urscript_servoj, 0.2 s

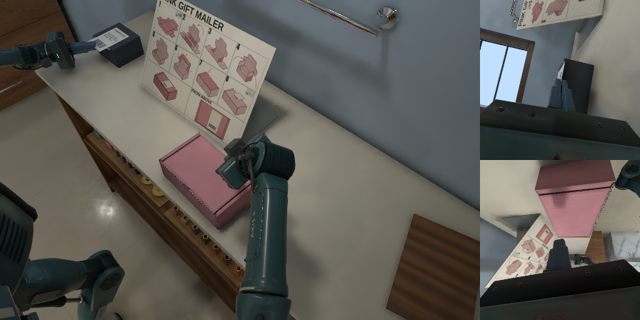R joints 83 42 -79 89 -69 62 -59, 531 -80 163, 9 67 -74, -97 -10 -21, 0. L joints 39 75 -77 43 -144 -67 144, 491 623 76, 93 -38 -1, -1 0 -100, 0. Torso joints 355. Base. Camera 271 -449 771, 36 47 -80, 79 -62 0
servoj([1.4517, 0.7334, -1.3773, 1.5589, -1.2012, 1.0908, -1.0320]) # right
rq_move(255) # right
servoj([0.6833, 1.3099, -1.3474, 0.7469, -2.5063, -1.1665, 2.5077]) # left
rq_move(254) # left
set_torso([0.355])
set_base([0.000, 0.000, 0.0000])

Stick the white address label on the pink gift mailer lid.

servoj([0.6852, 1.3172, -1.3467, 0.7577, -2.5073, -1.1602, 2.5060]) # left
rq_move(255) # left
set_base([0.000, 0.000, 0.0002])
